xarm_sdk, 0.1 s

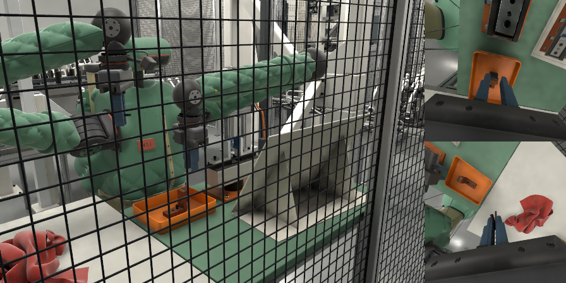R 513 -314 1129, 0 0 -100, 73 -69 0, 4. L 493 -95 954, -1 1 -100, 100 -1 -1, 22. Camera 1281 -689 1310, -73 63 -28, 66 75 -2
right.set_servo_cartesian([512.6, -314.1, 1129.2, -179.8, -0.2, 46.7])
right.set_gripper_position(35)
left.set_servo_cartesian([492.6, -95.4, 953.9, -179.7, -0.3, 89.7])
left.set_gripper_position(167)

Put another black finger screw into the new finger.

right.set_servo_cartesian([512.2, -313.3, 1129.7, -179.9, -0.2, 46.8])
right.set_gripper_position(2)
left.set_servo_cartesian([493.4, -141.5, 922.1, -179.9, 0.1, 89.7])
